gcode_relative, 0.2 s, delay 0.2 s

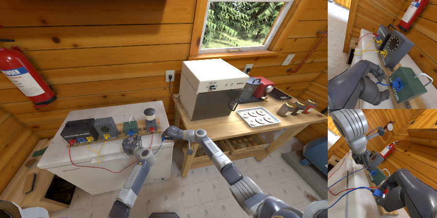R 552 -3 91, 27 57 -77, 15 77 62, 5, tips 15 32 124, 16 58 125, 7 45 63, -10 43 56, -22 42 51. L 545 219 77, 88 13 -46, 19 -98 10, 27, tips 15 -26 124, 24 -67 126, 6 -68 126, -10 -40 66, -22 -39 59. Base. Head 0 42. Camera 118 -1 738, 74 0 -67, 0 -100 0

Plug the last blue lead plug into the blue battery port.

T1 G91 G1 X-27.0 Y38.9 Z1.8 A-2.3 B-0.8 C4.1 S0.0
T2 G91 G1 X-31.5 Y4.8 Z7.0 A-6.8 B3.1 C-3.2 S26.5
